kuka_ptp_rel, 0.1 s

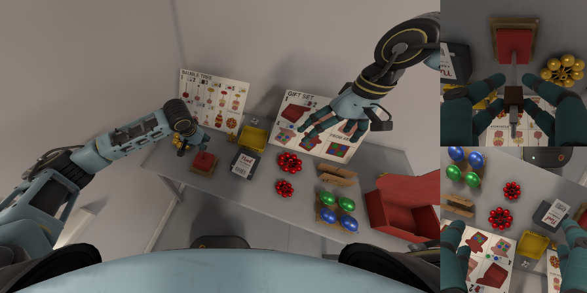R joints -11 127 18 119 -56 77 124, 393 -301 388, 0 0 -100, 0 100 0, 112, tips 19 -66 131, 19 66 131, -19 66 131, -19 -66 131. L joints 56 36 -65 109 53 -89 -46, 489 90 215, 29 -11 -95, 34 94 0, 18, tips 19 17 131, 19 -17 131, -19 -18 131, -19 18 132. Torso joints 771. Base. Head 0 54. Camera 126 -1 701, 58 0 -81, 0 -100 0

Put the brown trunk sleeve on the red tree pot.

L: PTP_REL {A1 -1.32, A2 -0.33, A3 -0.98, A4 -1.53, A5 -1.53, A6 2.08, A7 -0.33}
L: GRIP(18.5)
L: SET_ring({ring_x 0.0, ring_y -1.1, ring_z -0.2})
